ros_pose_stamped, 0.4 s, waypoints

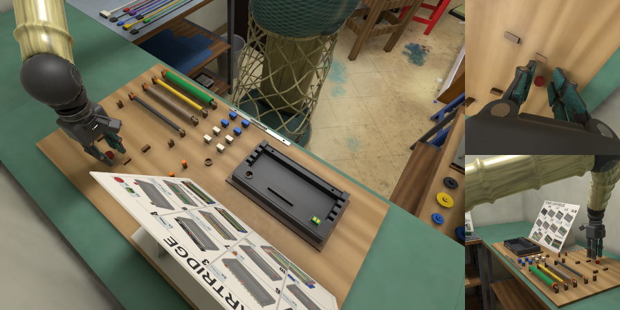R 863 -147 59, 1 1 -100, 100 2 1, 33. Camera 986 290 585, -45 -26 -85, -51 86 1
pose: {position: {x: 0.8629, y: -0.1470, z: 0.0595}, orientation: {x: -0.699, y: -0.715, z: -0.007, w: 0.002}}
gripper: {position: 0.0330}

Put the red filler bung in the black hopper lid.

pose: {position: {x: 0.8623, y: -0.1537, z: 0.0441}, orientation: {x: -0.696, y: -0.718, z: -0.005, w: -0.001}}
